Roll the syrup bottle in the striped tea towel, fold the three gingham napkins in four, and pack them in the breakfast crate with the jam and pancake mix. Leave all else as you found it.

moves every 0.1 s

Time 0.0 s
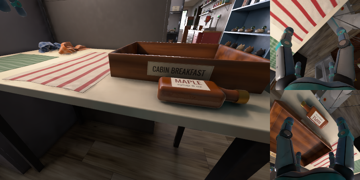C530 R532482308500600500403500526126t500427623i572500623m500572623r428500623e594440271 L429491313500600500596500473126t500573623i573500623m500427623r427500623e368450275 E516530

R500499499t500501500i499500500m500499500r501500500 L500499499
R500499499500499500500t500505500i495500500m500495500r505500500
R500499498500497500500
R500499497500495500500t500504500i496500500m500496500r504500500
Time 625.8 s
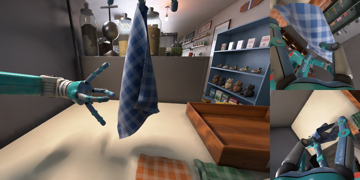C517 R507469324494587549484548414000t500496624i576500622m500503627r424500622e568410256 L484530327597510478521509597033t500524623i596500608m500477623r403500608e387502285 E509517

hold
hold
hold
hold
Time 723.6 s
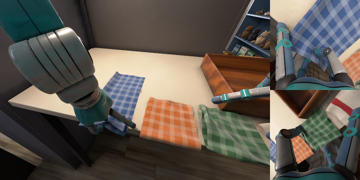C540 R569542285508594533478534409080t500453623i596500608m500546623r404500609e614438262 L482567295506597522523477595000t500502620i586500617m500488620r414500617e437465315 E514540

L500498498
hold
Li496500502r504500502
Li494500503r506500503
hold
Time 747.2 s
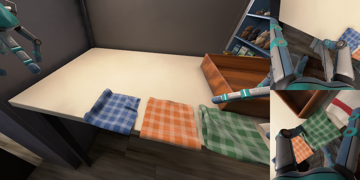C540 R569542285508594533478534409080t500453623i596500608m500546623r404500609e614438262 L431530311501600501555499584058t500535623i597500608m500464623r404500608e377438282 E514540

L491498500500501500500e493503493
L499499500
hold
hold
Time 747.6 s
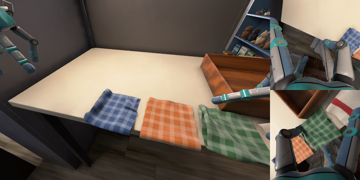C540 R569542285508594533478534409080t500453623i596500608m500546623r404500609e614438262 L431530311501600500555500583058t500535623i597500608m500464623r404500608e375439280 E514540

hold
E495499
E475497
E443494
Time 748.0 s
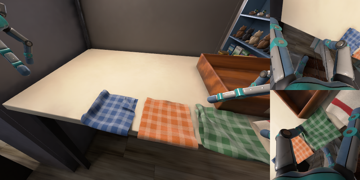C540 R566542288506594533483534408080t500453623i596500608m500546623r404500609e612438267 L426530307501600500551500586058t500535623i597500608m500464623r404500608e372439273 E511540

E409491
E384488
E374487
E381488
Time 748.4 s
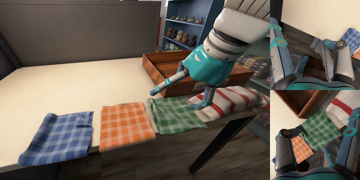C537 R532543310490594533527534410080t500453623i596500608m500546623r404500609e582439312 L399531262500600500505500600058t500535623i597500608m500464623r404500608e366440207 E484537

E406491
E442494
hold
hold
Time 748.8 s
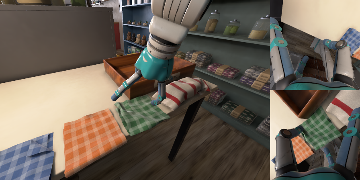C536 R510544314482594529549534420080t500453623i596500608m500546623r404500609e557440329 L394532233500600501480500598058t500535623i597500608m500464623r404500608e376441172 E469535

hold
hold
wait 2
B500500501
B500500510
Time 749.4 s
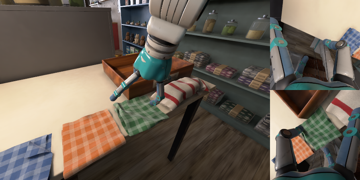C536 R510544314482594529550534420080t500453623i596500608m500546623r404500609e557440330 L394532233500600501479500598058t500535623i597500608m500464623r404500608e377441172 E469535

B500500526
L500498498 B500500544
L500498497 B500502556
R499499500 B500503561
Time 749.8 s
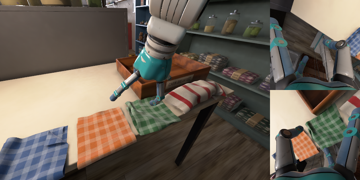C536 R509544314482594529550534420080t500453623i596500608m500546623r404500609e559440329 L394532232500600501479499598058t500535623i597500608m500464623r404500608e376441175 E469535

B500505560
R499499500 B500506552
B500508537
B500510518
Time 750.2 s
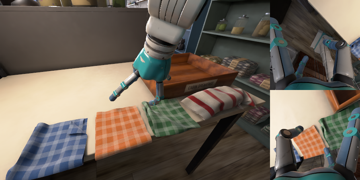C536 R509544314482594529550534420080t500453623i596500608m500546623r404500609e557440329 L394532232500600501479499598058t500535623i597500608m500464623r404500608e376441172 E469535

R501499500 L500499501
L501499500
R502498498
hold
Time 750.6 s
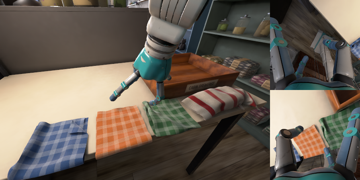C536 R509544314482594529550534420080t500453623i596500608m500546623r404500609e557440330 L394532233500600501479499598058t500535623i597500608m500464623r404500608e377441172 E469535

hold
hold
hold
hold
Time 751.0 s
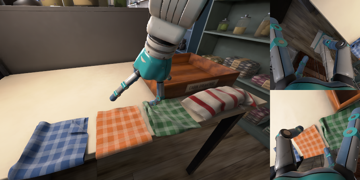C536 R509544314482594529550534420080t500453623i596500608m500546623r404500609e557440330 L394532233500600501479500598058t500535623i597500608m500464623r404500608e377441172 E469535

hold
R488499494500502500500t500503500m500498500r499500500 B500500500
R476499488500503499500t500505500m500495500
R472499484501504499500e463504493
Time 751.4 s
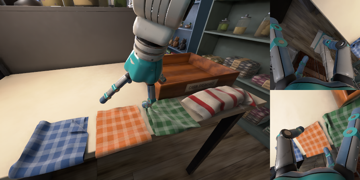C536 R503544311484594530548534419074t500457623i596500608m500544623r403500608e551441329 L394532233500600501479499598058t500535623i597500608m500464623r404500608e377441172 E469535

R472500487501504499500t500505500m500495500e465504491
R473502488500504500500m500495499r501500501e469505491 L500499501
R475501487500504500500t500508498i498500502m500488498r502500502e472506491
R476500487501504500500t500501500i499500500m500499500r501500500e473506490
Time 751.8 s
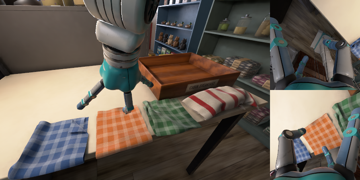C536 R492545305486594531543534416060t500463623i596500609m500536622r404500609e537442325 L394532233500600501479499598058t500535623i597500608m500464623r404500608e377441171 E469535

R475501487501503499500t500499500e474507490
R475502487500503499500i501500499r499500499e475507489
R477503488500504500500i502500498r498500498e477507489
R478502488500504500500i502500498r498500498 L501499500
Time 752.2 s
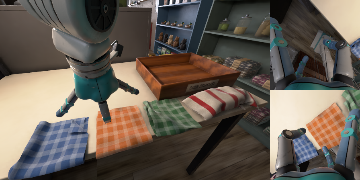C536 R481546300489594532538534414065t500461623i594500611m500539623r406500611e526445320 L394532233500600501479500598058t500535623i597500608m500464623r404500608e377441171 E469535

R479502488500504499500i503500497r497500497
R479502489501503500500
R479503489501502501500i503500497r497500497
R480503489500502501500
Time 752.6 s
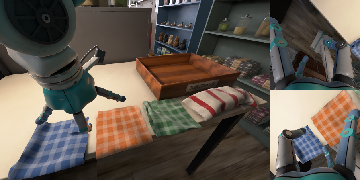C536 R472548295490594533535535413066t500460623i593500611m500539623r407500611e518449315 L394532233500600501479500598058t500535623i597500608m500464623r404500608e377441172 E469535

R481504489500502501500i503500497
R481505489501502502500
R481505489501502502500e484507486
R482505489501502501500e485509487
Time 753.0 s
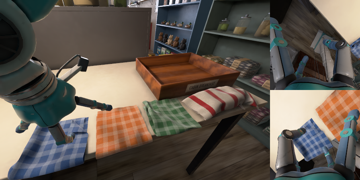C536 R464550291490593534531536412066t500460623i593500612m500539623r408500612e512453310 L394532233500600501479500598058t500535623i597500608m500464623r404500608e377441172 E469535

R483506490501502501500e487509488
R483507490500502501500 L500499498
R484507490500502501500
R484507490501502501500
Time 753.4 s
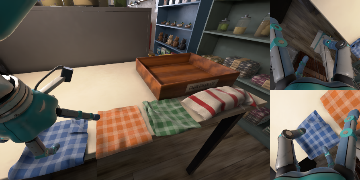C536 R457554287490593535528537411066t500460623i593500612m500539623r408500612e506458305 L394532232500600501479500598058t500535623i597500608m500464623r404500608e377441171 E469535

R486507490501502502500
R492503494
R497500498
hold
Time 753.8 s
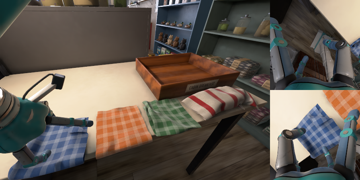C536 R453555285489593536526538411066t500460623i593500612m500539623r408500612e503461302 L394532232500600501479500598058t500535623i597500608m500464623r404500608e377441171 E469535

hold
hold
Re503507505
Re505513508
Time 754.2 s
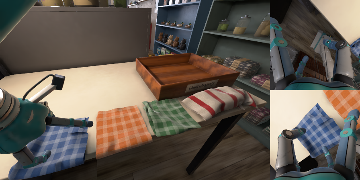C536 R453556285489593536527537411066t500460623i593500612m500539623r408500612e504463303 L394532233500600501479499598058t500535623i597500608m500464623r404500608e377441171 E469535

R501499500e506517509
R502501495501500500500e504516505
R502502489e499514499
R502504486502500501500
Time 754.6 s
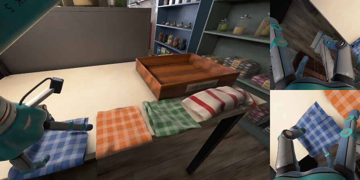C536 R454556282489592537526538411066t500460623i593500612m500539623r408500612e505468305 L394531232500600501479500598058t500535623i596500608m500464623r404500608e377440171 E469535

R502506486
R501504489502500500500
R502506491502500500500
R502506493502500501500 L501499500
